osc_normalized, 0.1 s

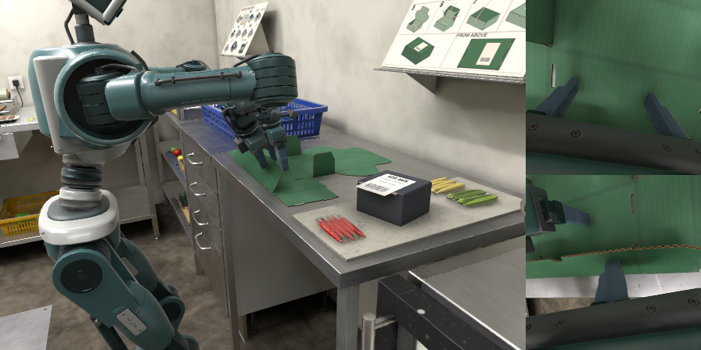R 434 -26 58, 41 25 -88, 7 -97 -25, 0. L 533 85 16, 18 -1 -98, -6 -100 0, 95. Base. Camera 34 -1045 402, 34 88 -33, 92 -38 -4

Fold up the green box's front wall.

[0.032, -0.002, -0.042, 0.000, 0.000, 0.000, 0.99, 0.000, 0.000, 0.000, 0.000, 0.000, 0.000, -0.74, 0.000, 0.000, 0.000]
